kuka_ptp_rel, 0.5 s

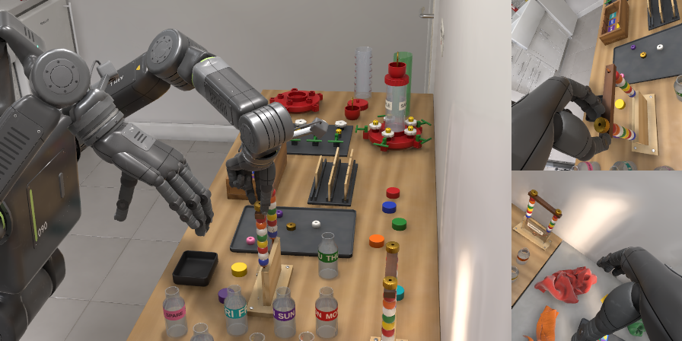R joints 134 58 -78 99 -87 103 -140, 436 -303 432, 0 0 -100, 100 0 0, 96, tips 15 -12 123, 21 106 124, 4 106 125, -13 107 122, -28 104 102. L joints 129 -4 -126 60 131 -115 167, 488 65 247, 0 -1 -100, 50 -87 1, 29, tips 15 -25 124, 24 -69 125, 6 -69 126, -10 -41 61, -22 -40 55. Torso joints 234. Base. Camera 745 -1081 914, -20 87 -46, 98 20 -5

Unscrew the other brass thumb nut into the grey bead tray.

R: PTP_REL {A1 0.01, A2 -0.05, A3 -0.01, A4 -0.01, A5 -0.01, A6 0.00, A7 0.03}
L: PTP_REL {A1 4.43, A2 10.31, A3 10.08, A4 26.67, A5 -26.31, A6 13.96, A7 -32.27}
L: GRIP(29.2)
L: SET_ring({ring_x 0.1, ring_y -0.5, ring_z 3.6})
L: SET_little({little_x 0.1, little_y -0.6, little_z 1.2})
